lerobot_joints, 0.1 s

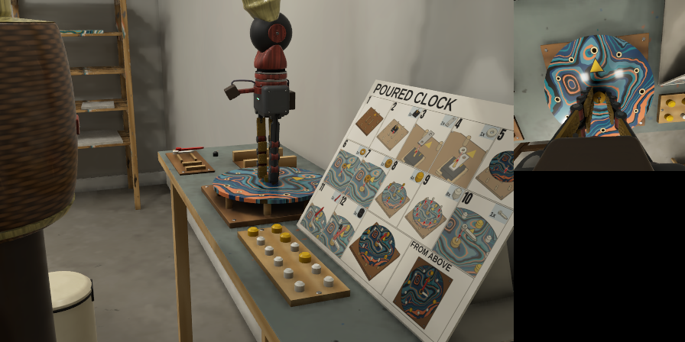R joints 2 39 42 80 1 18 1, 575 -21 69, 0 0 -100, -7 -100 0, 25. Torso joints 472. Base. Camera 200 -1029 369, 31 91 -27, 95 -32 -1
{"j1.pos": 2.4, "j2.pos": 39.5, "j3.pos": 42.0, "j4.pos": 80.1, "j5.pos": 0.7, "j6.pos": 18.3, "j7.pos": 1.2, "grip.pos": 19, "t1.pos": 472.2, "forward.pos": 0.0, "left.pos": 0.0, "turn_left.pos": 0.0}

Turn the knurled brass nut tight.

{"j1.pos": 2.5, "j2.pos": 39.5, "j3.pos": 42.0, "j4.pos": 80.1, "j5.pos": 0.7, "j6.pos": 18.2, "j7.pos": 6.7, "grip.pos": 11, "t1.pos": 472.1, "forward.pos": 0.0, "left.pos": 0.1, "turn_left.pos": 0.0}
